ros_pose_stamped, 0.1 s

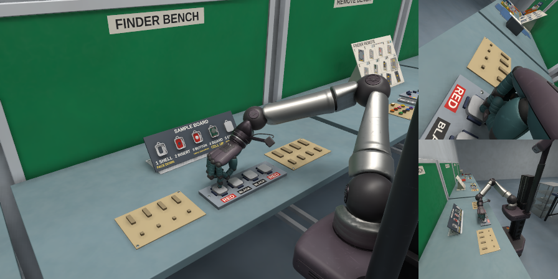R 442 158 35, 0 22 -98, 0 98 22, 0, tips 21 44 80, 18 46 124, 6 43 74, -10 40 66, -22 38 60. Base. Camera -222 682 625, 72 -53 -46, -60 -80 -1
pose: {position: {x: 0.4416, y: 0.1582, z: 0.0346}, orientation: {x: -0.001, y: 0.994, z: 0.108, w: 0.001}}
gripper: {position: 0.0000}
thumb: {thumb_x: 0.0211, thumb_y: 0.0438, thumb_z: 0.0803}
index: {index_x: 0.0175, index_y: 0.0457, index_z: 0.1238}
middle: {middle_x: 0.0060, middle_y: 0.0435, middle_z: 0.0744}
ring: {ring_x: -0.0099, ring_y: 0.0404, ring_z: 0.0662}
little: {little_x: -0.0219, little_y: 0.0383, little_z: 0.0602}
base: {forward: 0.0000, left: 0.0000, turn_left: 0.000}

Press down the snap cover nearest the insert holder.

pose: {position: {x: 0.4410, y: 0.1542, z: 0.0417}, orientation: {x: -0.003, y: 0.995, z: 0.099, w: 0.000}}
thumb: {thumb_x: 0.0209, thumb_y: 0.0442, thumb_z: 0.0804}
index: {index_x: 0.0156, index_y: 0.0523, index_z: 0.1257}
middle: {middle_x: 0.0059, middle_y: 0.0433, middle_z: 0.0749}
little: {little_x: -0.0219, little_y: 0.0384, little_z: 0.0601}
base: {forward: 0.0000, left: 0.0002, turn_left: 0.000}
